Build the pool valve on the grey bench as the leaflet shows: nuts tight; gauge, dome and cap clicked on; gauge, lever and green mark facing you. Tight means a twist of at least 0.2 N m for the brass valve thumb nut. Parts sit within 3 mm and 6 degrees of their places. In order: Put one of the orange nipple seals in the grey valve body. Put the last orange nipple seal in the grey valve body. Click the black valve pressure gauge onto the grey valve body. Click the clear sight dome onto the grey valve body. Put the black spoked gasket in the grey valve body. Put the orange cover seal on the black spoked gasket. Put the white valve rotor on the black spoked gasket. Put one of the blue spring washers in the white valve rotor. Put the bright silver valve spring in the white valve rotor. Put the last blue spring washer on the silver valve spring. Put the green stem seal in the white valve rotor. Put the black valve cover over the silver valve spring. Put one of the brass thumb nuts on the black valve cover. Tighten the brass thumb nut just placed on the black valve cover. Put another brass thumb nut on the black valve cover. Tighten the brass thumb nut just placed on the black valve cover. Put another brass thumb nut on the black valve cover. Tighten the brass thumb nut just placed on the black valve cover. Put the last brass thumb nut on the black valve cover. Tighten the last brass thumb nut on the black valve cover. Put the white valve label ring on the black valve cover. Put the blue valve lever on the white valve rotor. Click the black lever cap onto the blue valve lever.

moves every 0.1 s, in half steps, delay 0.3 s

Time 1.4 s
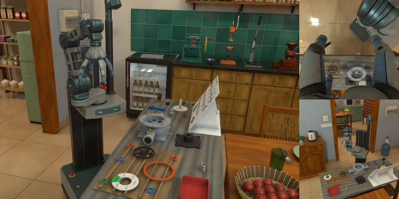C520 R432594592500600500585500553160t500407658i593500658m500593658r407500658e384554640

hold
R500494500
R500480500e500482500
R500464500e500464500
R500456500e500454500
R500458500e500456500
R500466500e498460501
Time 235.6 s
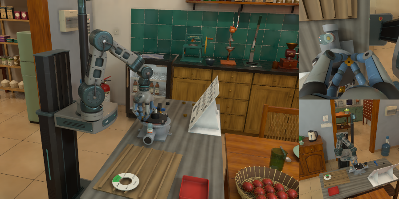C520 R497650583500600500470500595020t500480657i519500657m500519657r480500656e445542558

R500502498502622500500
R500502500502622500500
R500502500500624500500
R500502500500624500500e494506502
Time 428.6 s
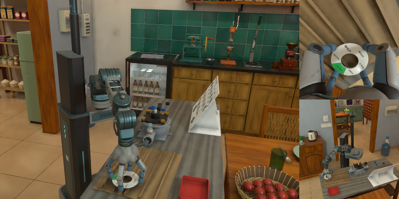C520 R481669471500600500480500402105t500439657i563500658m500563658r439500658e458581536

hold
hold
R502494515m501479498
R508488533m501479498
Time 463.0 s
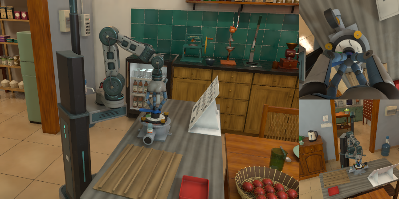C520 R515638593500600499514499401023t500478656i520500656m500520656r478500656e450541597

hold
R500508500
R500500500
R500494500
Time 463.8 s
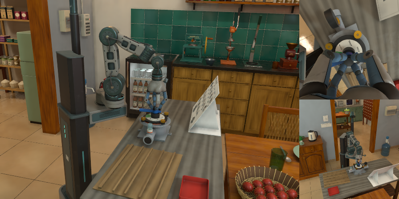C520 R515637593500600500514500401023t500479656i520500656m500521656r478500656e450541597

R500504500t500508496i488500494m500487494r513500494
Rt500499500i501500500m500501500r499500500
Rt500497500i503500500m500503500r497500500
Rt500496500i504500500m500504500r495500500
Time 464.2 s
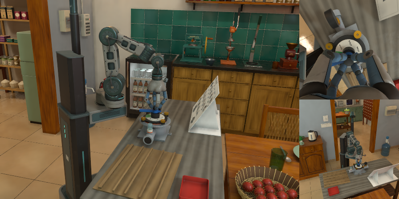C520 R515637593500600499514499401023t500479656i520500656m500521656r478500656e450541597

Rt500493500i508500500m500508500r493500500
Rt500493501i508500501m500508500
hold
hold
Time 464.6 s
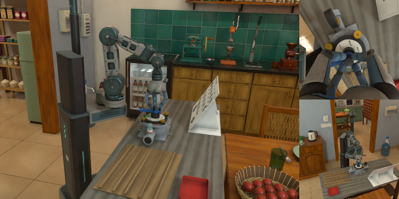C520 R515637593500600499514499401031t500475656i524500656m500524657r474500657e450541597

R500488500t500488501i513500501m500512501r487500501
R500472500t500477501i524500501m500523501r476500501
R500448500i522500500r478500500
R500428500e475502494
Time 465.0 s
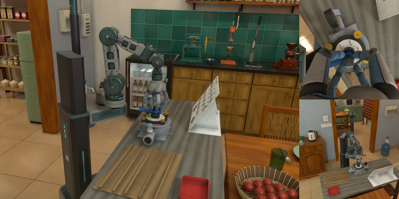C520 R515637593500600499514499401044t500469657i531500657m500532657r469500657e450541597

R502422499
R499426498
R501438502
R501452502
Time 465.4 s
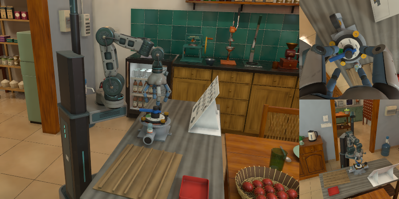C520 R515625593500600499514499401087t500447658i553500658m500553658r447500658e445541597

R500468500
R502480499
hold
R500498500
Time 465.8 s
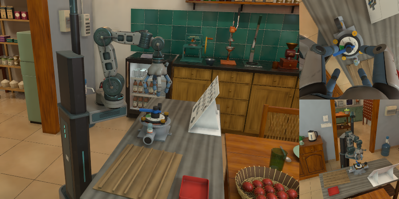C520 R515613593500600499515499401089t500446658i554500657m500554658r445500657e443542597

hold
hold
hold
hold
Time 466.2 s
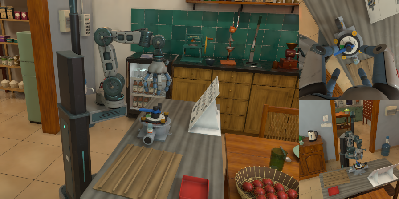C520 R515611593500600499514499401089t500446658i554500657m500554658r445500657e443542598

hold
hold
hold
hold
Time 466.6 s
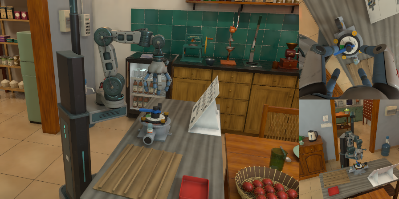C520 R515611593500600499514499401089t500446658i554500657m500554658r445500657e443542598

hold
hold
hold
hold
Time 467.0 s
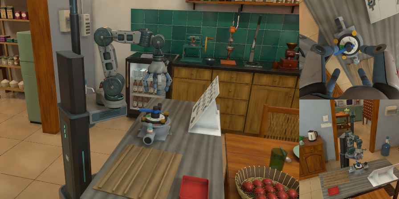C520 R515611593500600499514499401089t500446658i554500657m500554658r445500657e443542598

done
